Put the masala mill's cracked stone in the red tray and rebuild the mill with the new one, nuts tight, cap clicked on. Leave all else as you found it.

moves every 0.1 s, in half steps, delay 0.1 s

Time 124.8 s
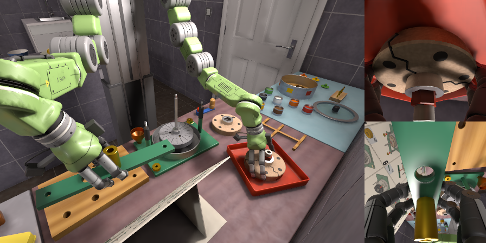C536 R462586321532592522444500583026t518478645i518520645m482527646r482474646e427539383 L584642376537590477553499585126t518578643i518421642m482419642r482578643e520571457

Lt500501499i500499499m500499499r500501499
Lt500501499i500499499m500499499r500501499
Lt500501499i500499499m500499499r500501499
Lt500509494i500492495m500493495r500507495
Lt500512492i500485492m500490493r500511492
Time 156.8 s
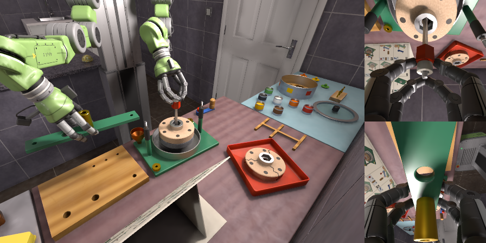C536 R432587358532592522443500582026t518478645i518520645m482527646r482474646e404537421 L498588403536581453580499560024t518519646i518479646m482495646r482505645e474570504

L501560508
L500558506
L498552506498500500500
L498536506
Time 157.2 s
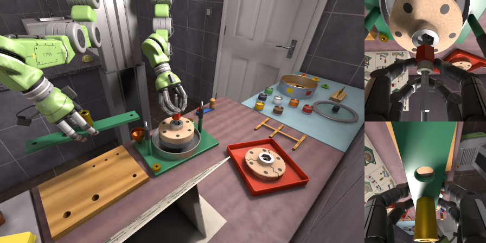C536 R432587358532592522443500582026t518478645i518520645m482527646r482474646e404537421 L498602403536581453580499560024t518519646i518479646m482495646r482505645e474574508

L498524506
L500516506
L500514506
L500508506
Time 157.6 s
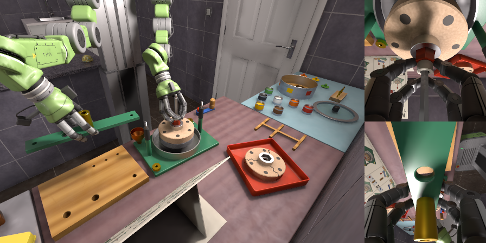C536 R432587358532592522443500582026t518478645i518520645m482527646r482474646e404537421 L498608403536581453580500560024t518519646i518479646m482495646r482505645e474576509

hold
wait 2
Lt500492497i500512496m500511495r500489495
L500496504t501500500i500501500m500501500r500499500
Lt500501500i500499500m500499500r500501500
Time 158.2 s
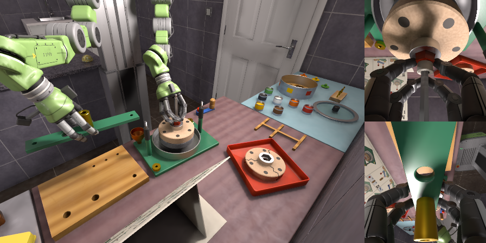C536 R432587358532592522443500582026t518478645i518520645m482527646r482474646e404537421 L498608403536581453580500560025t518520647i518479646m482495646r482506646e474576509

Lt500501500i500499500m500499500r500501500
Lt500502499i500498499m500498499r500502499
Lt500502500i500498500
Lt500508500i500491500m500487500r500513500
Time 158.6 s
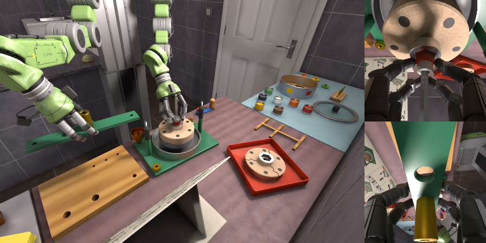C536 R432587358532592522443500582026t518478645i518520645m482527646r482474646e404537421 L498608403536581453580500560030t519522646i518476646m482493646r482508646e474576509

Lt500509500i500490501m500479501r500520501
Lt500506500i500493500
Lt500501500i500498500
L500494506i500502500r500505500
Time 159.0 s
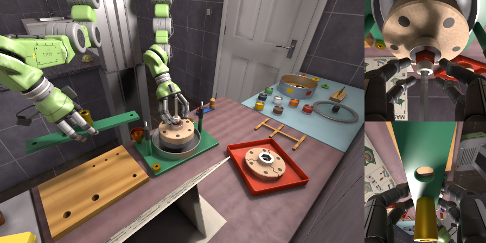C536 R432587358532592522443500582026t518478645i518520645m482527646r482474646e404537421 L498608403536581453580500560047t519530647i518468646m482473647r482527647e474576509

L500476506i500503500
L498458506m500499500
L491450513504496502500
L481454523508490505500
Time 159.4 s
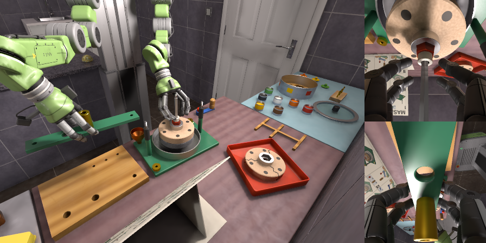C536 R432587358532592522443500582026t518478645i518520645m482527646r482474646e404537421 L497601404536581454580499561043t519529647i518470646m482471647r482529647e474574508

L466462536513484511500
L457472549517480515500
L467480554517478517500
R501486508 L487486553517478517500
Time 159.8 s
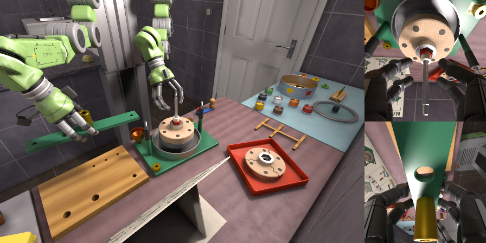C536 R432587358532592522443500582026t518478645i518520645m482527646r482474646e404537421 L490595413533589467571500571043t519529647i518471646m482471647r482529646e471569506

R515478519 L511490551517478517500
R534468532 L529490550517478519500
R557458546 L543492547517476521500
R572454558 L551494543515476523500
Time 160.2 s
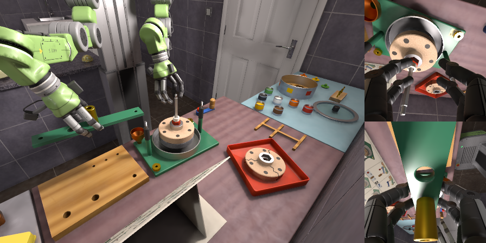C536 R436584361532592522443500582026t518478645i518520645m482527646r482474646e406537424 L493594422525595481560500580043t519529647i518471646m482471647r482529646e474567505

R580454563502500498500 L555494539514476523500
R582458565 L559494538513476523500
R580464567t500513495i501484494m501469486r501531486 L565496538513476523500
R580472567502500498500 L573498539511478521500
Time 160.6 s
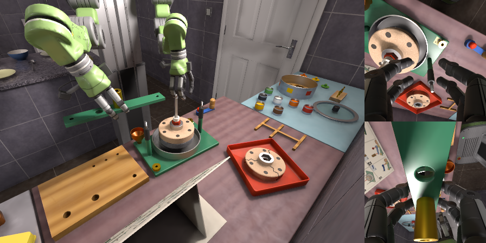C536 R456576376532592522443500582026t518478645i518520645m482527646r482474646e413534435 L507594431508600496543500590043t519529647i518471646m482471647r482529646e484560503

R582478567502500496500 L583500543507484516500
R584482567m501468486r501532486 L591506544503490510500
R584486567i501483494m501467485r501532485 L591514540
R584492567 L590520534
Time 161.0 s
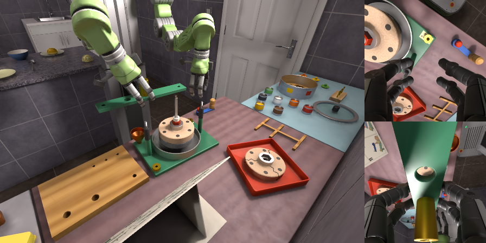C536 R475574389534592522444501583025t518478645i518520645m482527646r482474646e419536443 L525596439499600500535500594043t519529647i518471646m482471647r482529646e494558505

R580502567502500498500 L588526526
R576506563 L583532521
R563506552 L569530514
R544502537 L549524509500500498500
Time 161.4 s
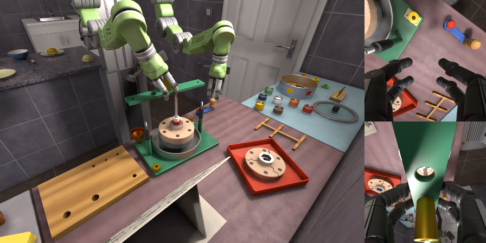C536 R492577402534591523443500583025t518478645i518520645m482527646r482474646e425539449 L543602442499600500535500594043t519529647i518471646m482471647r482529646e502561505

R519496521 L522512507
Ri501483494m501468486r501532485
R494488502 Le498458502
L496496502
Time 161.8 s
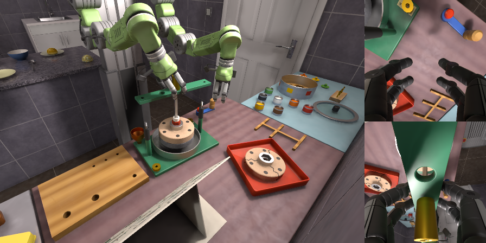C536 R495578404534591523444500583025t518478645i518520645m482527646r482474646e426540450 L546604443500600500535500594043t519529647i518471646m482471647r482529646e504561505

R496490502500500498500
hold
hold
hold
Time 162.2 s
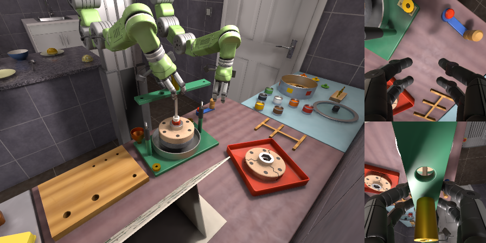C536 R495578404534591523444500583025t518478645i518520645m482527646r482474646e426540449 L547604443500600500535500594043t519529647i518471646m482471647r482529646e504561505

L496496504
hold
hold
R496490502
